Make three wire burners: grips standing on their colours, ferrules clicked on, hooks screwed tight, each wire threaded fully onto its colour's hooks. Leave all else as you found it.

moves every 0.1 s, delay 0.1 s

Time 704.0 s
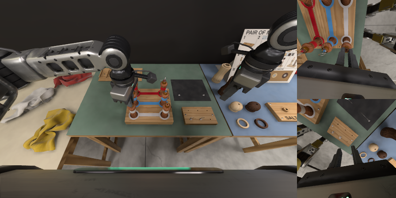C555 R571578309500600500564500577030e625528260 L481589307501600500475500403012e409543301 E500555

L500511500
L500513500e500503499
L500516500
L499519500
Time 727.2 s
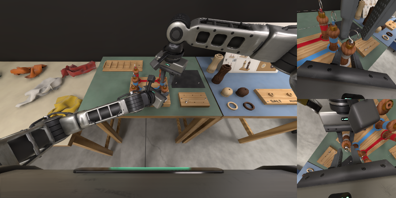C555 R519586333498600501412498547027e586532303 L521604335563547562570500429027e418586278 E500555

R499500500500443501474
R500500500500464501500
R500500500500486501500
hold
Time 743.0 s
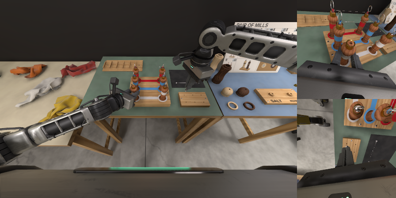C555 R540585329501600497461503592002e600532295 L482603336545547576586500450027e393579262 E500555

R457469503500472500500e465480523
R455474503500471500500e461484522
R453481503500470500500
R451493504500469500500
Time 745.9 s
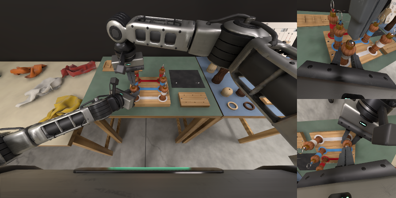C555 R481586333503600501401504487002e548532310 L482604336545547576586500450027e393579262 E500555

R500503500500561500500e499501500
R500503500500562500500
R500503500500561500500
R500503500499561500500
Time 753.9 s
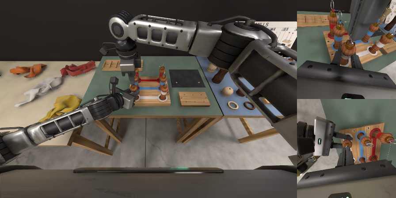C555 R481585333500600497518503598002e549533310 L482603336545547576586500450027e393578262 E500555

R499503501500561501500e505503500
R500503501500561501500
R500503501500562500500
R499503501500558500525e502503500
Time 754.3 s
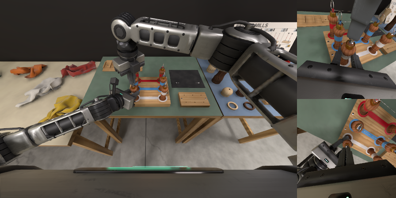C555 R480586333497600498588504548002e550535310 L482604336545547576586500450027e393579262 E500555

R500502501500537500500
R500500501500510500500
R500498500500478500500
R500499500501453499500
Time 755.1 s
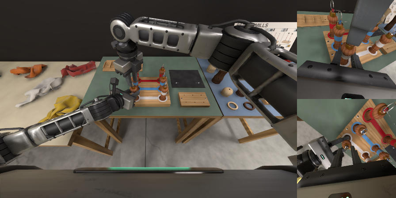C555 R481586333499600499547502588027e549534310 L482604336545547576586500450027e393579262 E500555

R500500501502439500500
R500500501502439500500
R500500501501439500500
R499500500501439501500e503499500
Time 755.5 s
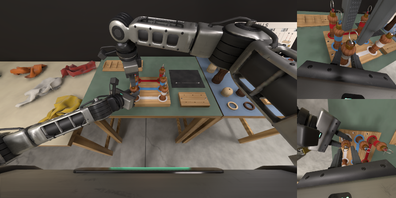C555 R481586333500600501461499592027e549533310 L482604336545547576586500450027e393579262 E500555

R499500500501439501500
R500500499501439501500
R500501500500439501500
R500500500500444502474e504499500
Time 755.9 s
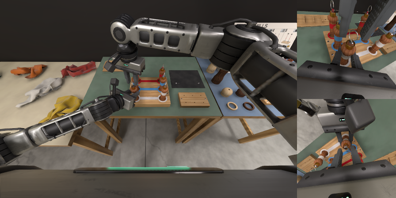C555 R480586333497600500401497515027e550534310 L482604336545547576586500450027e393579261 E500555

R500500500500465501500
R500500500501487500500
R500500500500498500500
hold
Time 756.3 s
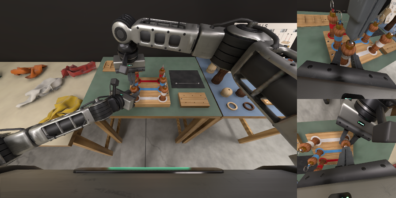C555 R480587333496600499401496483002e551533310 L482605336545547576586500450027e393579261 E500555

R500500500500500500500
hold
hold
R500502501500525500500
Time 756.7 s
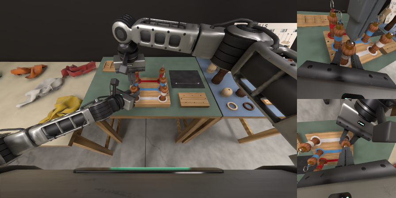C555 R480587333496600499401496483002e551533310 L482605336545547576586500450027e393579261 E500555

R500503501500550500500
R500503501500560500500e501501500
R500503501500561500500
R500503501500562500500
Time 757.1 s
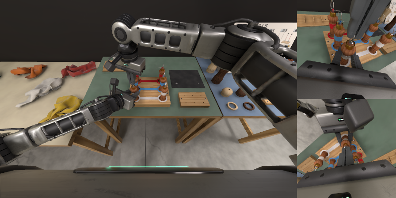C555 R480586333497600502419496559002e551533311 L482604336545547576586500450027e393579262 E500555

R500503501500562500500e497500500
R500503501500561500500
R500503500500561500500
R500503500500562500500
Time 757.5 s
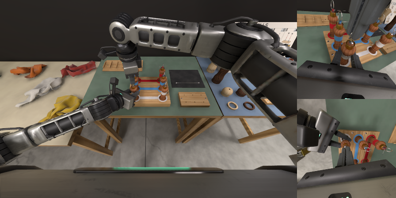C555 R481586333500600504495496600002e550533310 L482603336545547576586499450027e393579262 E500555

R500503500500562500500e497501499
R500503500500561501500
R500504500500561501500
R500503500500561500500e495503500
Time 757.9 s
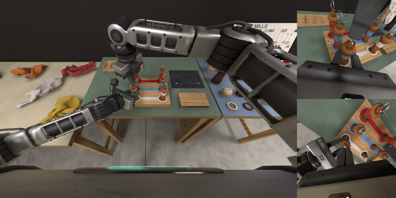C555 R481587333503600503575496566002e548535310 L482605336545547576586500450027e393579261 E500555

R500503501500557500525
R500502501500537500500
R500499500500510501500
R499498500500477501500
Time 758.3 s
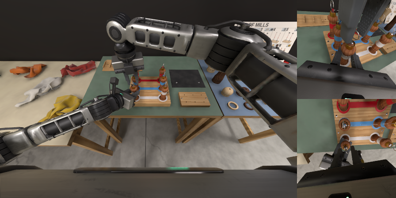C555 R481586333504600501598496517027e547534310 L482603336545547576586500450027e393579262 E500555

R499499500499453501500
R499500500499442501500e505497500
R500500500499439501500
R500500500499439501500
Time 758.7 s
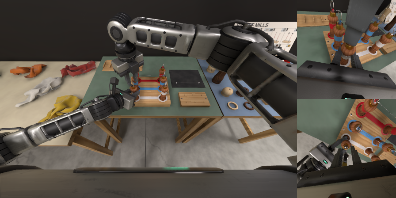C555 R481586333502600502566498575027e548534310 L482604336545547576586500450027e393579262 E500555

R500500500498439501500
R499500500498439500500e499498500
R500500500499439500500
R500500500499439500500
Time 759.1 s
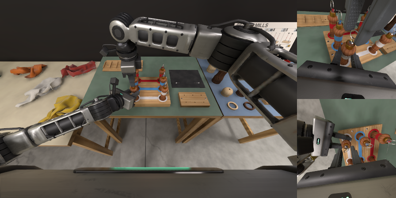C555 R481586333500600500482500598027e549534310 L482604336545547576586500450027e393579262 E500555

R501500500499439499500e498497500
R500500500499439499500
R500500500500439499500
R500500500500439498500e497494500
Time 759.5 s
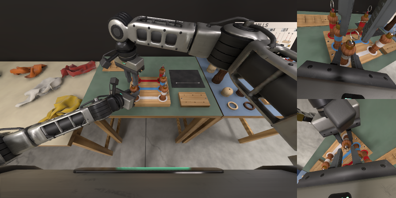C555 R481586333502600499407502537027e548533310 L482603336545547576586500450027e393579262 E500555

R500500500500443498474
R500500501500464499500
hold
hold
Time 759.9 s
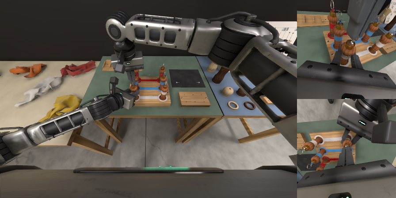C555 R481585333504600501401504483002e547531310 L482603336545547576586500450027e393578262 E500555

R500501500500504500500
R500502500500525500500
R500503499500548500500
R500503499500559500500e499502500
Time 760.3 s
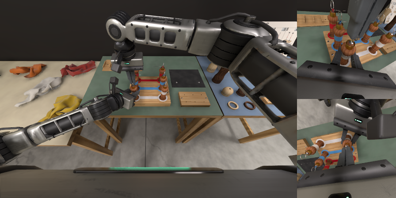C555 R481585333504600500402504518002e547531310 L482603336545547576586500450027e393578262 E500555

R499503499500561500500
R499503499500561500500
R499504500500562501500
R499504500500562501500e504504500
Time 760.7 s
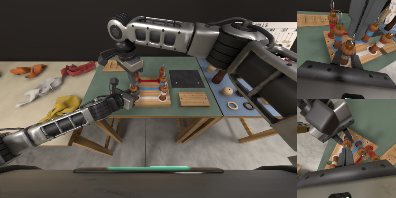C555 R481586333502600497453503588002e548533310 L482604336545547576586499450027e393579262 E500555

R499503500499562500500e503501500
R498503500499562500500
R498503501500561501500
R499503501500561501500
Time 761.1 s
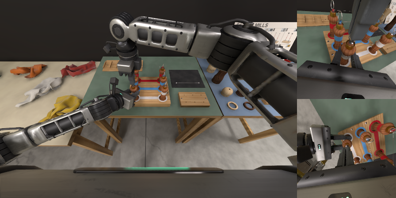C555 R481586333499600497539503592002e549534310 L482603336545547576586499450027e393579262 E500555

R499503502500562501500e505503500
R499503502500562500500
R499503502500558500525
R499502502500537501500
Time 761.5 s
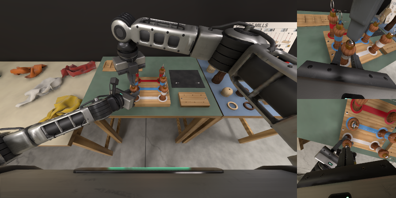C555 R480586333497600499596503529011e550535310 L482604336545547576586500450027e393579262 E500555

R500500501500514501500
R500498500
hold
hold
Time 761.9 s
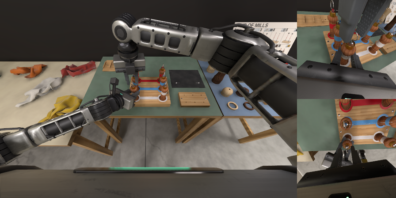C555 R480586333496600499599504517027e551536310 L482604336545547576586500450027e393579262 E500555

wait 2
R500500500501475499500
R500500500501451499500e498495500
R501500500501440499500
R501500500501439499500
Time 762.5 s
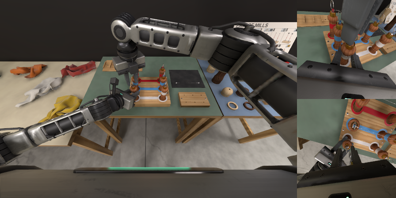C555 R481586333498600499574503568027e550534310 L482604336545547576586500450027e393579262 E500555

R500500500501439499500
R500500501502439499500e499494500
R500500501502439500500
R500500500502439500500
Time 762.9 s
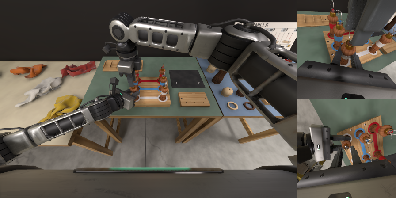C555 R481586333500600500493500600027e549533310 L482604336545547576586500450027e393579262 E500555

R500501500501439500500
R500500500501439500500e503496500
R500500500501440501500
R499500500501440502500
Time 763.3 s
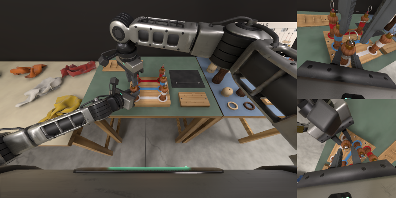C555 R481586333499600501418498557027e550532310 L482603336545547576586500450027e393579262 E500555

R499500500501439502500
R500500500501443501474
R500500500500464501500
R500500500500487500500
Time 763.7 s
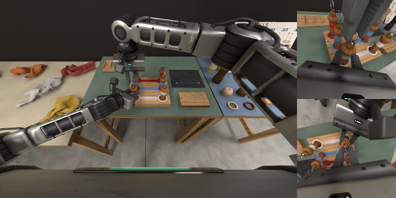C555 R480586333496600500401496488004e551533310 L482603336545547576586500450027e393579262 E500555

R500500500500498500500
R500501500500504500500
R500502501500525500500e501497500
R500503501500548500500
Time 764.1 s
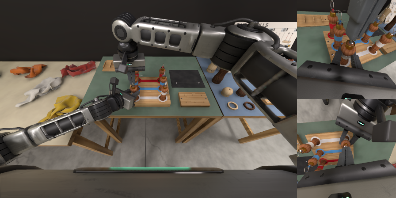C555 R480586333496600500400496498002e551533310 L482604336545547576586500450027e393579262 E500555

R500503501500559500500
R500503501500561500500
R500503501500561500500e498501500
R500503501500562500500
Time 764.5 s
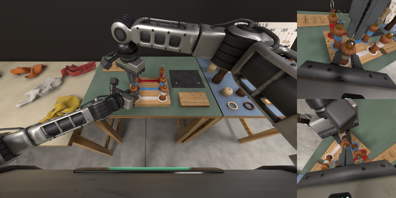C555 R480586333498600503434496575002e551533310 L482604336545547576586500450027e393579262 E500555

R501503501500562500500
R501503501500562500500e496500500
R500503500500561500500
R500503500500561501500
